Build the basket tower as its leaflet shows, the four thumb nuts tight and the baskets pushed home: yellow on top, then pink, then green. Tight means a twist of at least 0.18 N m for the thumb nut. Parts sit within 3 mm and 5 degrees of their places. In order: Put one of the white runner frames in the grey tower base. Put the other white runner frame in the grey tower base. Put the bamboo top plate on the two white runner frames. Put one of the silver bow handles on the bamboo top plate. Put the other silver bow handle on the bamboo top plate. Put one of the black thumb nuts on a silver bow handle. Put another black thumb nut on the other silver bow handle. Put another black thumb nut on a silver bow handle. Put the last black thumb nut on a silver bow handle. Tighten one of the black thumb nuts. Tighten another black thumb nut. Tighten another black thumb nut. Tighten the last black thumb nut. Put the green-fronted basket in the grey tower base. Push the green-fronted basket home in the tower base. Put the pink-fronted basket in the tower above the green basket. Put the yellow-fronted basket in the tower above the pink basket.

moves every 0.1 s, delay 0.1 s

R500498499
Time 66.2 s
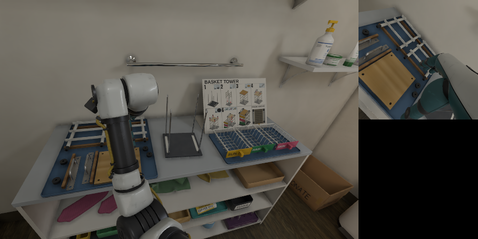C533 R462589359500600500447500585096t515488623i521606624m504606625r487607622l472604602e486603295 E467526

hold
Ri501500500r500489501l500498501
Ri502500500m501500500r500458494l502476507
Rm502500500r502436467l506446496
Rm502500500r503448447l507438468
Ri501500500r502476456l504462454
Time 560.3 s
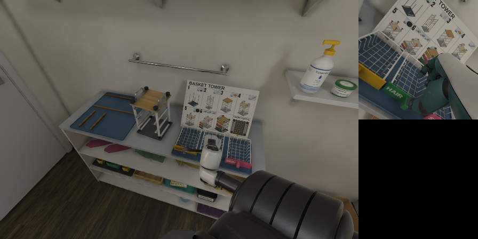C543 R535672378509595530524469592028t515517624i515577625m506543574r490540566l479539560e575619280 E457543

R504504498
R500501499500501500500
hold
hold
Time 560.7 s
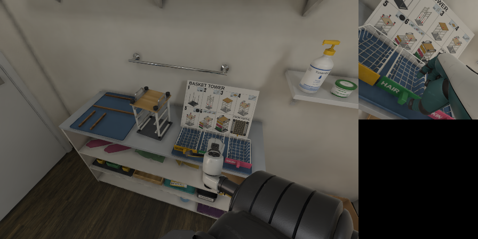C543 R538675377510594533528466590028t515517624i515577625m506543574r490540566l479539560e575620278 E457543

R499498500
R499500500
R499504500
R499509500
R499515500
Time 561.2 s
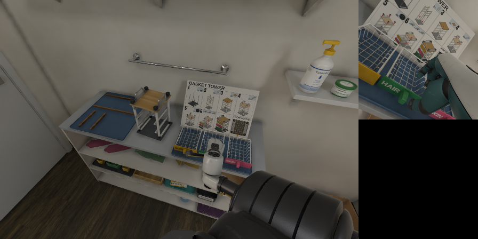C543 R538676377510594532528466590028t515517624i515577625m506543574r490540566l479539560e575620278 E457543

R499517500
R499518500
R499515500
R498511500
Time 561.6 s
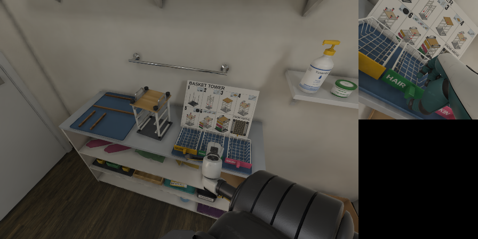C543 R538683378510594532528466590028t515517624i515577625m506543574r490540566l479539560e571623276 E457543

R499505500
hold
R499500499
hold
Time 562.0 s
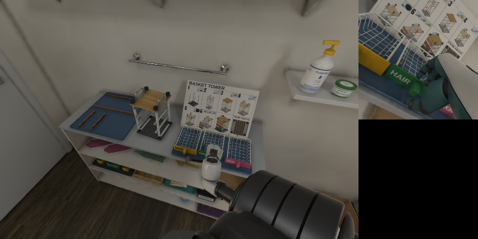C543 R538686377510594532528466590028t515517624i515577625m506543574r490540566l479539560e569624276 E457543

Rt500512500i500488500
R499498500
Rt500512500i500488500
Rt500501499i500498499
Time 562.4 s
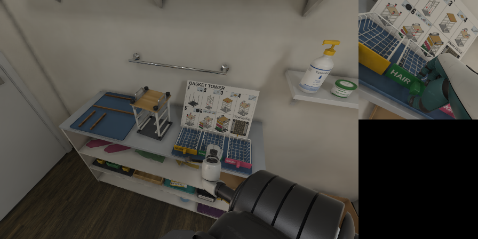C543 R538686377510594532528466590016t515525625i515568626m506543574r490540566l479539560e569625276 E457543

Rt500507498i501493498m500500498r500500498l500500499
Rt501513496i502487496m500500497r500500497l500500497
Rt501517495i502484495
Rt501517495i502484495m500500497r500500497
Rm500500497r500500497l501501498
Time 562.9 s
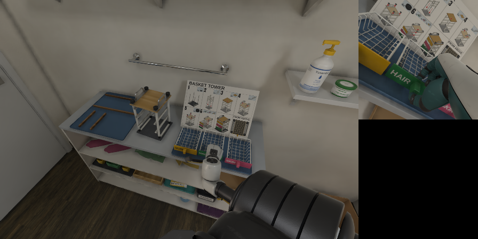C543 R538686377510594532528466590012t515527624i515565625m506544572r490540564l479539557e569624276 E457543

Rt502516496m500500497l501501498
Rm500500497r500500497l501501498
Rm500500497l500500498
Rm500500497r500501497l500500498
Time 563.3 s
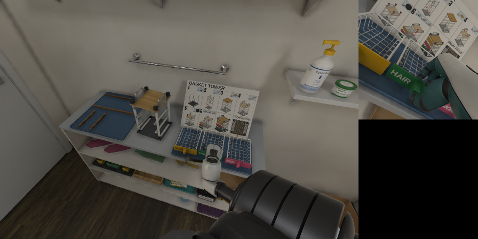C543 R538686377510594532528466590012t515528624i515565625m506544568r490540561l479540555e569624276 E457543

hold
Rm500500497r500501498l500500498
hold
hold
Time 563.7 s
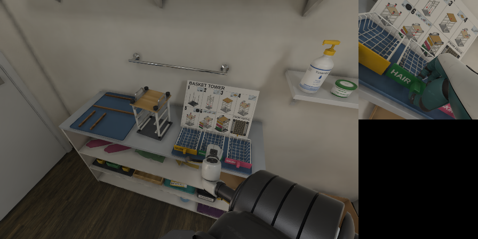C543 R538686377510594532528466590012t515528624i515565625m507544565r490541558l479540552e569624276 E457543

R499498500m500501499r500501499l500501499
R500498501
hold
R499498500r499501499
hold
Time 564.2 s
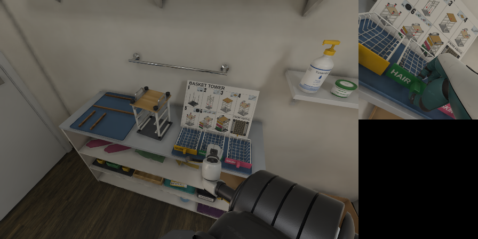C543 R538686378510594532528466590012t515528624i515565625m507545563r490542556l478541551e569624276 E457543

hold
R499495499
R499492499
R499486499
R498480497
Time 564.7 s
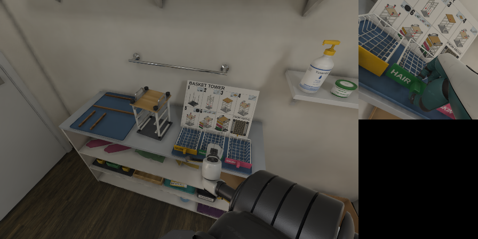C543 R538684377510594532528466590012t515528624i515565625m507545563r490542556l478541551e570624276 E457543

R496476491
R494476483
R491477474
R489481467500501499500
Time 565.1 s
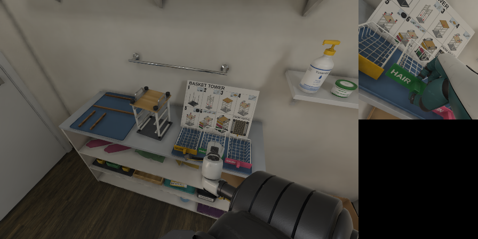C543 R537675373510594532528466590012t515528624i515565625m507545563r490542556l478541551e575621275 E457543

R487483462
R487484461501502500500
R488484463501502500500
R489483465501502500500
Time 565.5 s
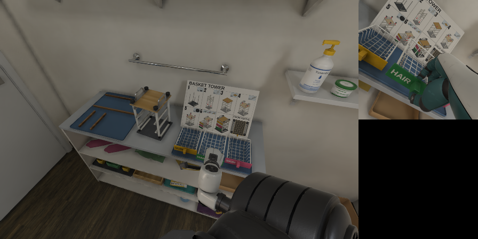C543 R532669358511594533530465589012t515528624i515565625m507545563r490542556l478541551e575621264 E457543

R490484470
R491486476501501500500
R493489483
R496493489
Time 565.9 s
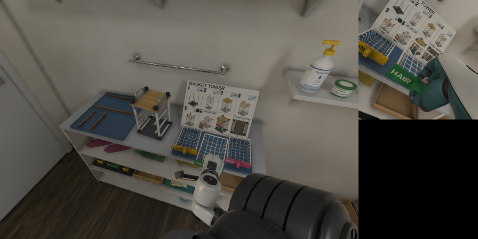C543 R529663346511593534532464588012t515528624i515565625m507545563r490542556l478541551e571623251 E457543

R498496495
hold
hold
R498499500
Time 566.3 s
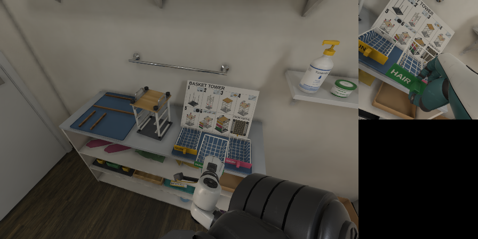C543 R529662344511594534532465588012t515528624i515565625m507545563r490542556l478541551e570623248 E457543

hold
B502502503
B510508512
Rt500516495i503484495r500501500 B520517525
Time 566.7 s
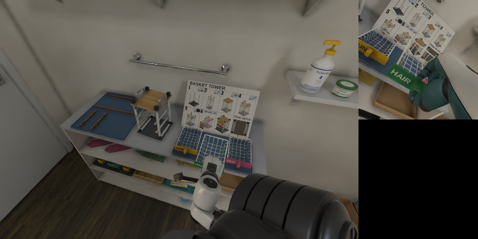C543 R528662344511594534532465588012t515528624i515565625m507545563r490542556l478541551e569623247 E457543

B529526537
B536533546
B542538553
B545541557
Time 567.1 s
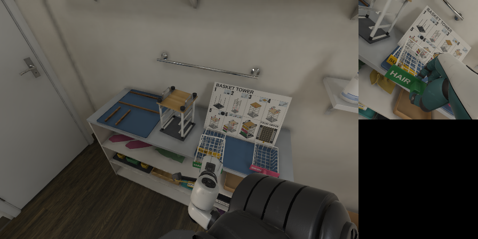C543 R527662344511594534532465588012t514528624i516566625m507545563r490543556l478541551e570624245 E457543

B544541557
B542539556
Rt503516496 B538534550
B532528541
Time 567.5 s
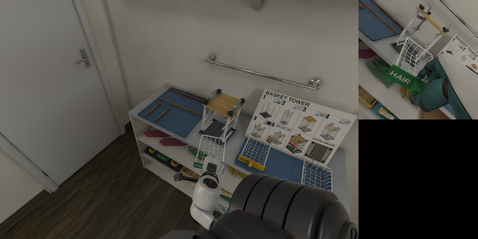C543 R529662344511594534532465588012t514528624i516566625m507545563r490543556l478541551e574623245 E457543

B523521529
B513512517
hold
hold
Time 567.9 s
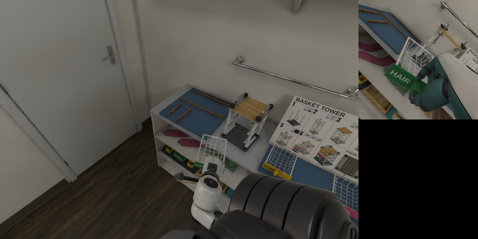C543 R530662344512594533532465588012t515528624i516565625m507545563r490543556l478541551e573623247 E457543

hold
hold
hold
hold
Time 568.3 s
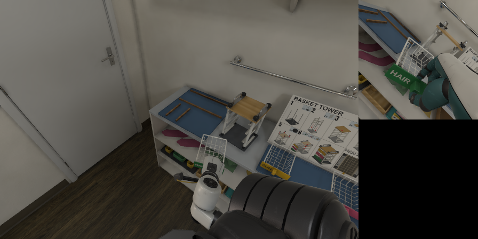C543 R528662344511594534532465588012t515528624i516565625m507545563r490543556l478541551e569623248 E457543

hold
hold
hold
R500501503500502500500
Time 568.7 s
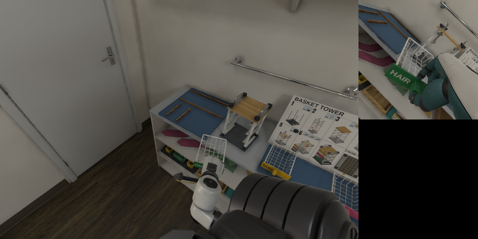C543 R529662344511594534532465588012t515528624i516565625m507545563r490543556l478541551e570623247 E457543

R500503508500504499500
R502507515500507499500
R505511522500510499500
R508515528500513499500
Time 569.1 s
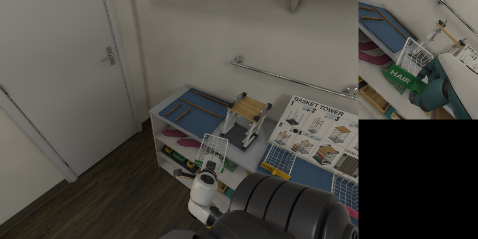C543 R530664348514594533538465585012t515528624i516565625m507545563r490543556l478541551e568625251 E457543

R510517532500515499500
R511517533500516500500
R510516531500516500500t503516495
R509513526500515500500
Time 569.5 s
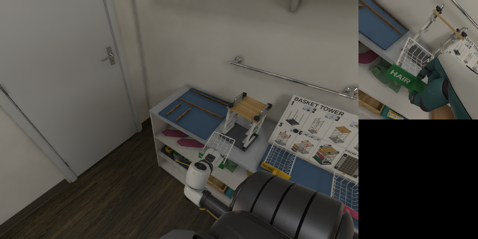C543 R535672361520594528555465576012t515528624i516565625m507545563r490543556l478541551e562629264 E457543

R507510520499512500500
R505506514499508500500
R503503508500505500500
R501500504
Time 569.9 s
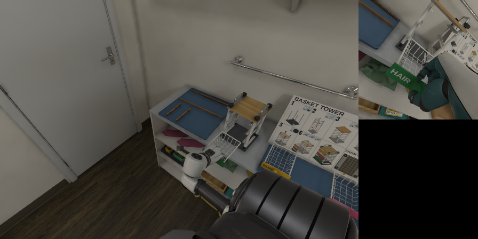C543 R538676368524594524566466567012t516528624i516566625m507545563r490543556l478541551e556631274 E457543

hold
hold
hold
R501499502
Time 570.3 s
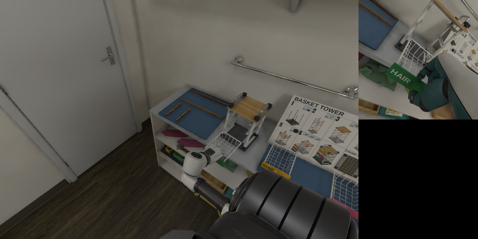C543 R538677369524594524567466566012t516528624i516565625m507545563r490543556l478541551e555631275 E457543

R504499505499500500500
R508499509
R510499511498500500500
R510498510
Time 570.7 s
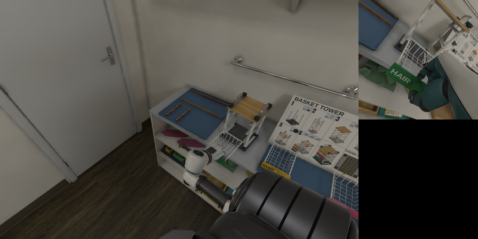C543 R541677372524594523567467567012t516528624i516565625m507545563r490543556l478541551e557630277 E457543

R507498507499500499500
R503498503
hold
hold
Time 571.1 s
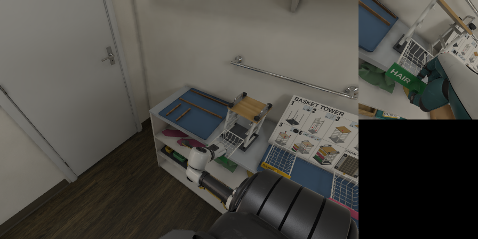C543 R544677374525595521567468567012t516528624i516565625m507545563r490543556l478541551e559629280 E457543

hold
R500498501
R501499502
R502499503
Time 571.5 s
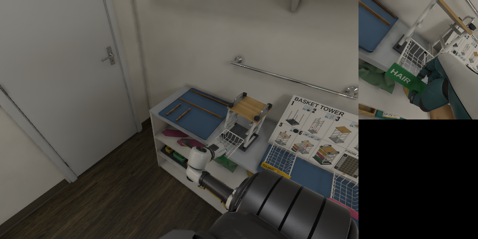C543 R544677375525595521567468567012t516528624i516565625m507545563r490543556l478541551e559629280 E457543

R503498503
R503498504
R503498504
R503498504
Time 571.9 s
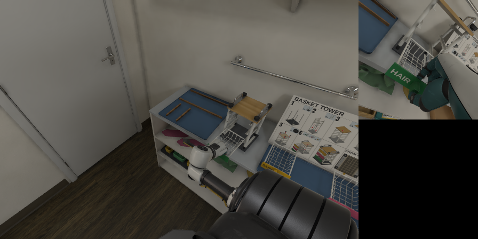C543 R545677376525595521567468567012t516528624i516566625m507545563r490543556l478541551e560628282 E457543

R503498503
R503499503
R503499503
hold
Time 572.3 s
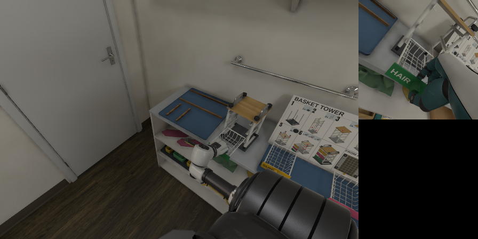C543 R547677378525595521567468567012t516528624i516565625m507545563r490543556l478541551e561627283 E457543

R500498501
hold
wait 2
R499500500500500500500
R500501500499500501500
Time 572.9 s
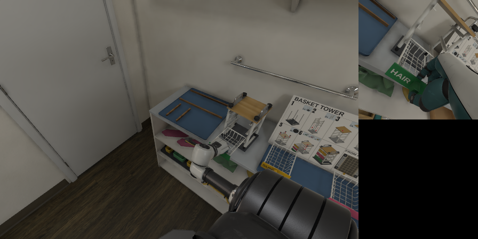C543 R547677378525595521567468567012t516528624i516565625m507545563r490543556l478541551e561627283 E457543

R501503501
R504503503499500501500
R506502506499500501500
R508500509
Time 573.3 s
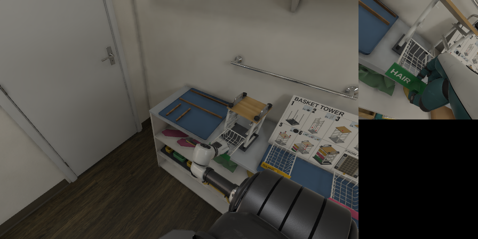C543 R548679379523595520567470567012t516528624i516565625m507545563r490543556l478541551e561626284 E457543

R507499508
R505499505
hold
hold
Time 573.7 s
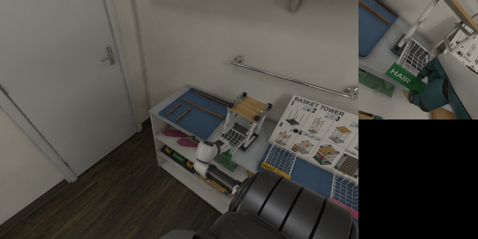C543 R551680382523596519567471568012t516528624i516565625m507545563r490543556l478541551e563625286 E457543

hold
R503498504
R508498509
R515499516t501515496
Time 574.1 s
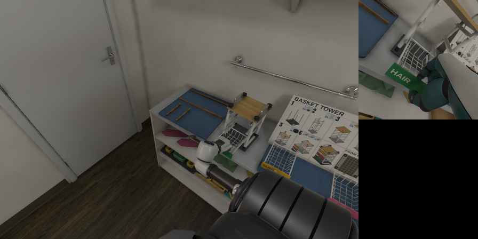C543 R552680383523595519567470568012t516528624i516565625m507545563r490543556l478541551e563625287 E457543

R520500520
R523499523501500499500
R522499522
R521499521
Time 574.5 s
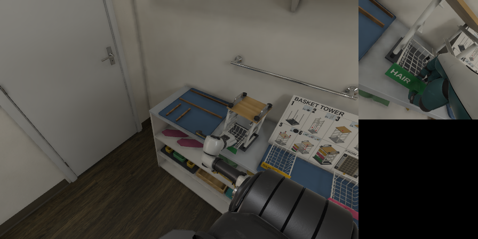C543 R561680392523595520567470568012t516528624i516565625m507545563r490543556l478541551e565622292 E457543

R520499520
R517498517
R513498514
R509498509
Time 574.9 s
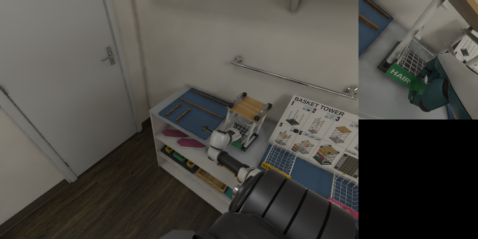C543 R569681399523595520567470568012t516528624i516565625m507545563r490543556l478541551e564619298 E457543

R506498506t500512497i501488497
R503498502t500504499i500496499
Rt500499500i500501500
Rt500497500i500503500
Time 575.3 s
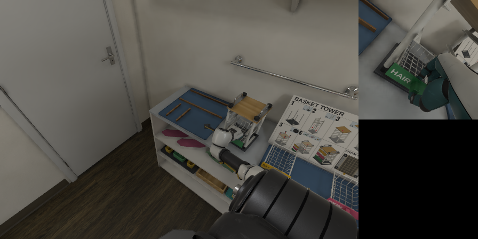C543 R571681402523595520567470568013t516527624i515566625m507545563r490543556l478541551e564618300 E457543

hold
Rt500498500
Rm500500501r500500501l500500501
Ri500501500m500499505r500498503l500500503
Rt500499500i500502500m500498507r500499503l500499503
Rm500499507r500498506l501498505
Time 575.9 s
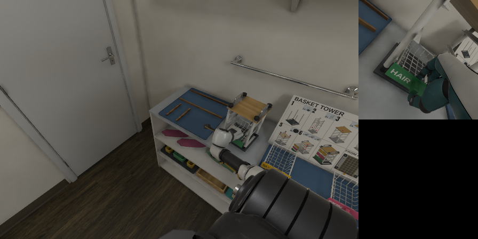C543 R571681402523595520567469567017t516524624i515569625m507544565r490542557l478541552e564618300 E457543

Rm500500506r500500504l501499503
Rm500500502r500500504l500500503
R500498500m500500502r500500502l500500502
R501498501501500500500m500500502r500500502
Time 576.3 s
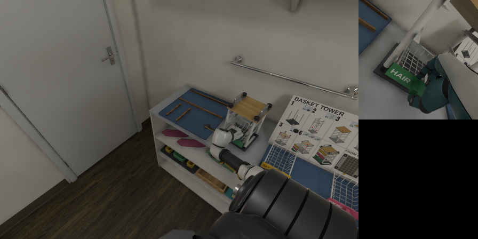C543 R571681402523595520567469567018t516523624i515571625m507543572r490541563l478540557e564618300 E457543

R502497502
R503497502502500499500r500500502l501500501
R503497503r500499501
R503497502502500500500r500499501
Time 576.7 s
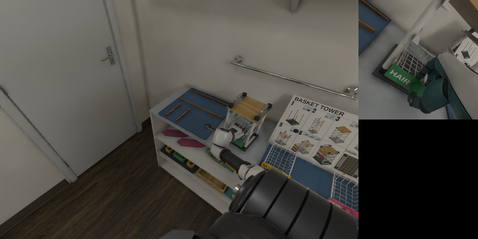C543 R572680403524595521567468567019t515523624i515571625m507543574r490541565l478540558e564618300 E457543

R503497502l500499501
R503497502501500500500t499500500
R502497501501501499500
hold
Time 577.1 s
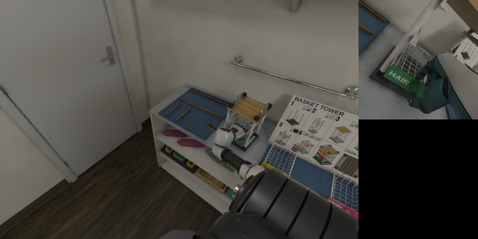C543 R574680404524594523567467566020t515522624i515571625m507543574r490540566l479539560e564617301 E457543

R500499500
Rt500503500
hold
Rt500504500
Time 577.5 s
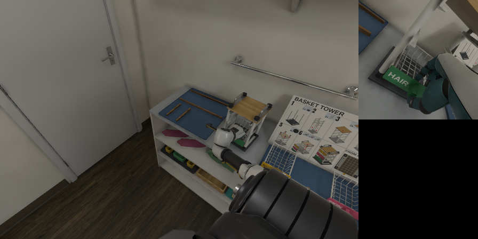C543 R574680404525594523567466566022t515520624i515571625m507543574r490540566l478539560e564618301 E457543

R498496499t500505500
R497493497
R495487495t500505499
R491482491t500504499
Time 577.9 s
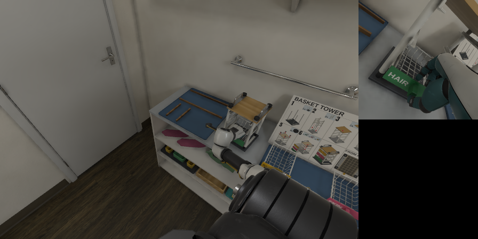C543 R574679404524594523567466566020t515522625i515571625m507543574r490540566l478539560e565617301 E457543

R481483481
R472487472t500498500
R470491470
R474493474
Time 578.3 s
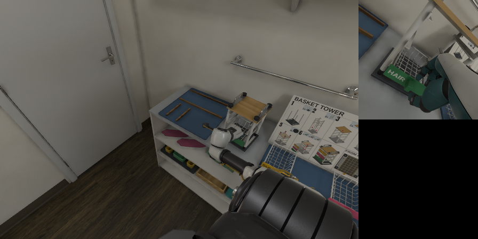C543 R567673397525594524567466566016t515526624i515571625m507543574r490540566l478539560e570616297 E457543

R484496484
R493498494t500499500
hold
hold
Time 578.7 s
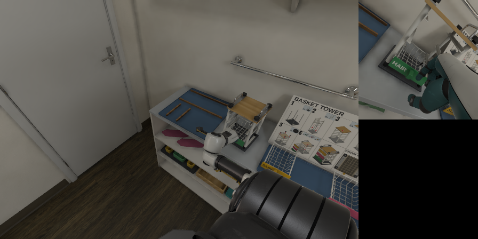C543 R560672390525594524567466566018t515523624i515571625m507543574r490540566l478539560e570618293 E457543

hold
hold
hold
R498498500
R497499500
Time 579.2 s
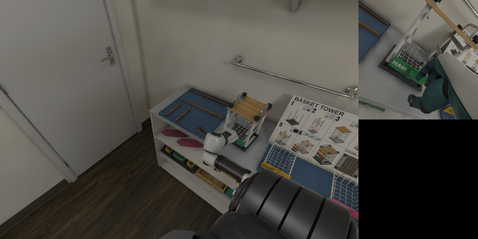C543 R560672390525594523567466566019t515523624i515571625m507543574r490540566l478539560e570618293 E457543

hold
hold
hold
R496498498500498500500t500494500i500506500
R492499495500496500500
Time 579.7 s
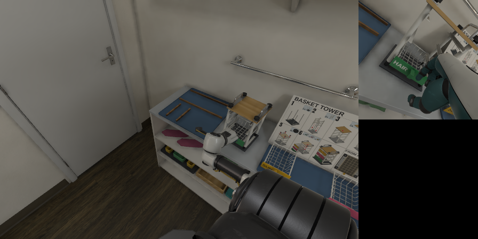C543 R560672390525594523567466566019t515523624i515571625m507543574r490540566l478539560e569619293 E457543

R486500492500492500500
R480501488500489501500
R473501484500485501500
R468501481500482500500
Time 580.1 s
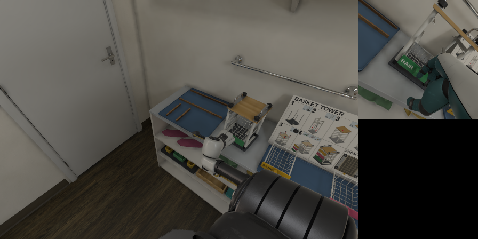C543 R553672387521594526559466574028t515517624i515577625m507543574r490540566l478539560e571619289 E457543

R465499478501480500500
R464497477501479501500
R468497479501481501500
R473496482501483501500
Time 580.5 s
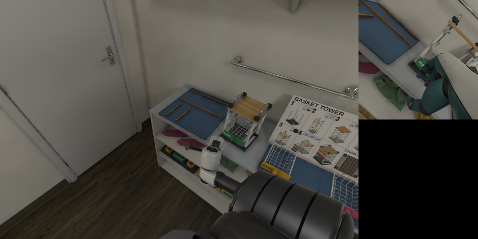C543 R539672379513594532536466587028t515517624i515577625m507543574r490540566l478539560e573620281 E457543

R481497486501488501500
R487497491501492501500
R493498496
hold
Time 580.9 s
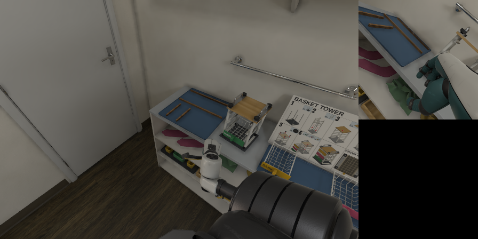C543 R532671374507593535523465591028t515517624i515577625m507543574r490540566l478539560e575620275 E457543

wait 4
R499499500
hold
hold
B499499498
B496496492
B492492483
